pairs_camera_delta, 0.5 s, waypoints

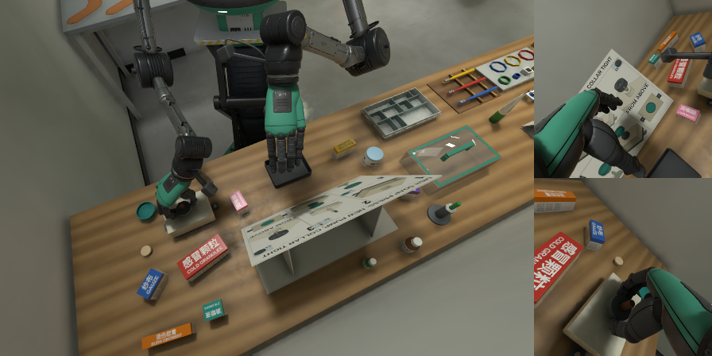R -236 84 689, 4 46 89, -83 50 -23, 38, tips 15 20 124, 24 74 125, 6 73 125, -10 40 66, -21 40 59. L 20 -73 544, 5 45 89, 0 -89 45, 96, tips 15 12 123, 21 -106 124, 4 -106 125, -13 -107 122, -28 -104 102. Base. Camera 1517, -4 -46 -89

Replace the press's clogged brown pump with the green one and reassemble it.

R: position x=-1 y=+2 z=+0 rotation rx=-1.4 ry=-18.4 rz=-35.8 grip=-20 thumb thumb_x=+3 thumb_y=+34 thumb_z=-10 index index_x=-2 index_y=-19 index_z=-4 middle middle_x=+0 middle_y=-16 middle_z=-5 ring ring_x=+0 ring_y=+1 ring_z=-5 little little_x=+1 little_y=+0 little_z=-3 | base forward=+0 left=+0 turn_left=+0.0
